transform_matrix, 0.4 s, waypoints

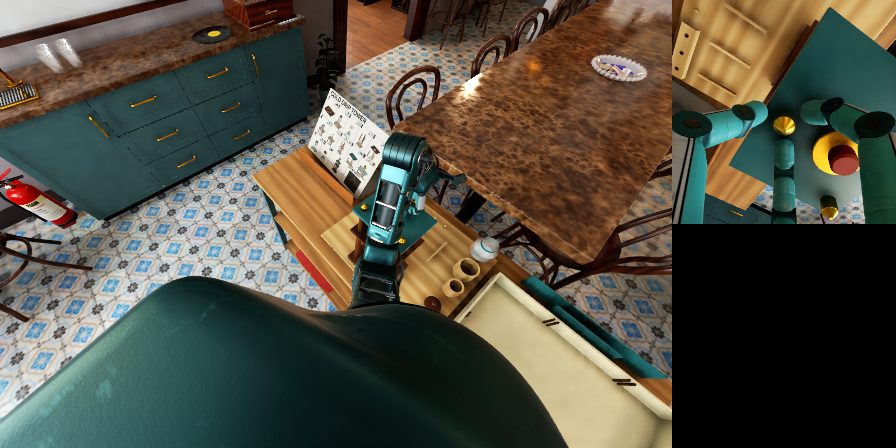R 518 134 356, 10 -4 -99, -98 17 -10, 33, tips 0 -25 153, 22 13 152, -22 13 152. Base. Head 38 59. Camera 84 42 891, 41 32 -85, 62 -79 0
matrix: -0.171 -0.981 0.096 0.518 -0.985 0.168 -0.035 0.134 0.018 -0.101 -0.995 0.356; gripper: 0.033; thumb: 0.000 -0.025 0.153; index: 0.022 0.013 0.152; middle: -0.022 0.013 0.152
base: 0.000 0.000 0.000
head: 0.665 1.024

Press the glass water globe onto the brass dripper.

matrix: -0.171 -0.981 0.096 0.523 -0.985 0.168 -0.035 0.125 0.018 -0.101 -0.995 0.381; gripper: 0.041; thumb: 0.000 -0.031 0.153; index: 0.026 0.015 0.153; middle: -0.026 0.015 0.152
